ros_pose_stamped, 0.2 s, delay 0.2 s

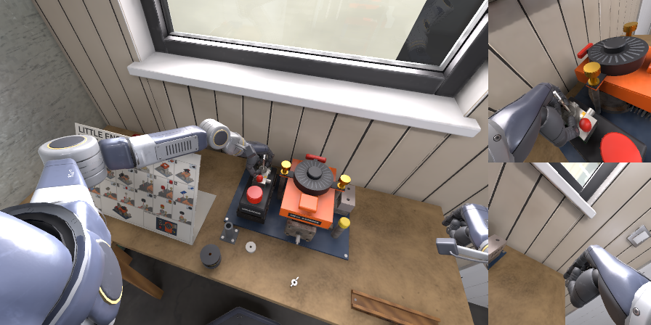R 484 -365 188, 41 -6 -91, 91 -10 41, 0, tips 21 44 80, 17 48 125, 6 44 74, -10 40 66, -22 38 60. L 559 114 107, -12 -28 -95, -88 48 -3, 11, tips 19 -30 106, 17 -66 109, 6 -45 62, -10 -43 56, -22 -42 51. Base. Camera 107 24 689, 61 21 -76, 32 -95 0
right_pose: {position: {x: 0.4835, y: -0.3648, z: 0.1882}, orientation: {x: 0.729, y: 0.651, z: 0.134, w: 0.162}}
right_gripper: {position: 0.0000}
right_thumb: {thumb_x: 0.0211, thumb_y: 0.0438, thumb_z: 0.0804}
right_index: {index_x: 0.0172, index_y: 0.0479, index_z: 0.1245}
right_middle: {middle_x: 0.0061, middle_y: 0.0435, middle_z: 0.0743}
right_ring: {ring_x: -0.0100, ring_y: 0.0400, ring_z: 0.0658}
right_little: {little_x: -0.0219, little_y: 0.0384, little_z: 0.0598}
left_pose: {position: {x: 0.5593, y: 0.1137, z: 0.1070}, orientation: {x: 0.501, y: -0.851, z: 0.092, w: 0.124}}
left_gripper: {position: 0.0106}
left_thumb: {thumb_x: 0.0190, thumb_y: -0.0299, thumb_z: 0.1060}
left_index: {index_x: 0.0172, index_y: -0.0656, index_z: 0.1091}
left_middle: {middle_x: 0.0063, middle_y: -0.0455, middle_z: 0.0623}
left_ring: {ring_x: -0.0100, ring_y: -0.0432, ring_z: 0.0559}
left_little: {little_x: -0.0219, little_y: -0.0422, little_z: 0.0506}
base: {forward: 0.0000, left: 0.0000, turn_left: 0.000}

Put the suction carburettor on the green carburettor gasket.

right_pose: {position: {x: 0.4835, y: -0.3646, z: 0.1883}, orientation: {x: 0.729, y: 0.651, z: 0.134, w: 0.162}}
right_thumb: {thumb_x: 0.0208, thumb_y: 0.0441, thumb_z: 0.0802}
right_index: {index_x: 0.0166, index_y: 0.0485, index_z: 0.1250}
right_middle: {middle_x: 0.0060, middle_y: 0.0436, middle_z: 0.0749}
right_ring: {ring_x: -0.0100, ring_y: 0.0400, ring_z: 0.0657}
right_little: {little_x: -0.0218, little_y: 0.0384, little_z: 0.0597}
left_pose: {position: {x: 0.5591, y: 0.1139, z: 0.1067}, orientation: {x: 0.501, y: -0.851, z: 0.091, w: 0.124}}
left_gripper: {position: 0.0204}
left_thumb: {thumb_x: 0.0174, thumb_y: -0.0230, thumb_z: 0.1061}
left_index: {index_x: 0.0162, index_y: -0.0728, index_z: 0.1080}
left_middle: {middle_x: 0.0063, middle_y: -0.0440, middle_z: 0.0673}
left_ring: {ring_x: -0.0100, ring_y: -0.0427, ring_z: 0.0589}
left_little: {little_x: -0.0214, little_y: -0.0402, little_z: 0.0526}
base: {forward: 0.0001, left: 0.0000, turn_left: 0.000}
